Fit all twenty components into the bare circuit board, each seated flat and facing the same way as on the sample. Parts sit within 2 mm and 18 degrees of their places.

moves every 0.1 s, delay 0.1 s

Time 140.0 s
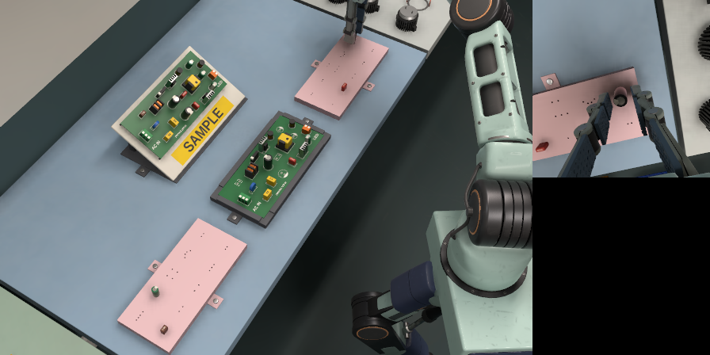C554 R553777558501600499552500586030e595699482

R500501500
hold
hold
hold
R500500500500500500480
hold
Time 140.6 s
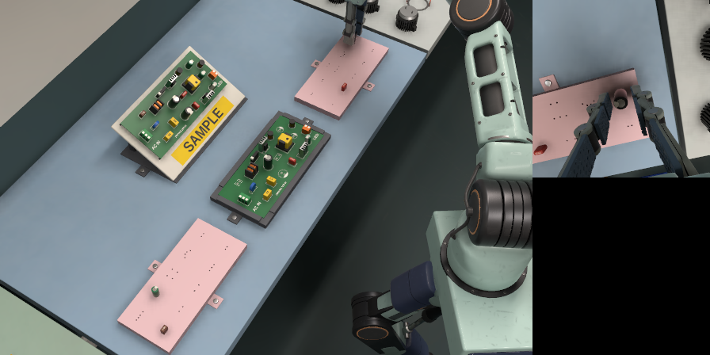C554 R553778558501600499552500586027e595699482

hold
hold
hold
R500500500500500500493
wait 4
R500495500
R500490499
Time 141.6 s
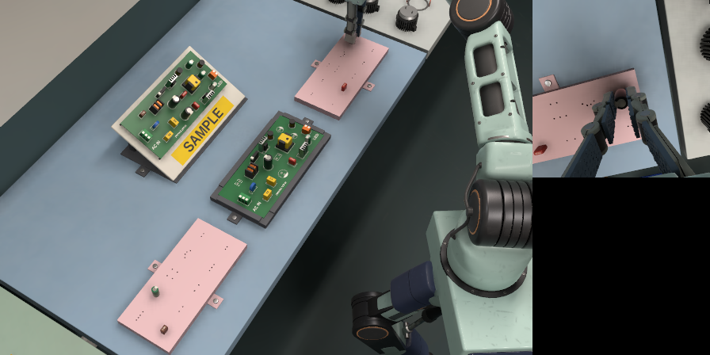C554 R553778558501600499552500586017e595699482

R500482498
R499477496500498500500
R495475488499494500500
R490476478499490500500
R485480465500485500500
